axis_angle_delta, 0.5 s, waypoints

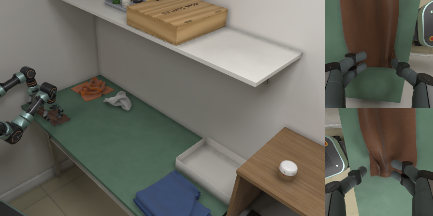R 578 -125 46, 11 14 -98, 95 -30 6, 45, tips 0 -31 146, 12 31 147, -12 31 147. L 629 55 45, 2 -14 -99, -97 24 -6, 45, tips 0 32 146, 12 -30 147, -12 -31 146. Base. Camera -453 -1432 1243, 72 38 -58, 49 -87 4

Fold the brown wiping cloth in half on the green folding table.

right position: 0.6 -0.4 0.1; rotation: -0.43 0.90 -0.01 0.6; gripper: 2.4; thumb: 0.0 1.2 0.0; index: 0.0 -1.2 0.0; middle: 0.0 -1.2 0.0
left position: 0.2 0.0 0.0; gripper: 2.3; thumb: 0.0 -1.3 0.0; index: 0.0 1.2 0.0; middle: 0.0 1.2 0.0
base: 0.0 0.0 0.0
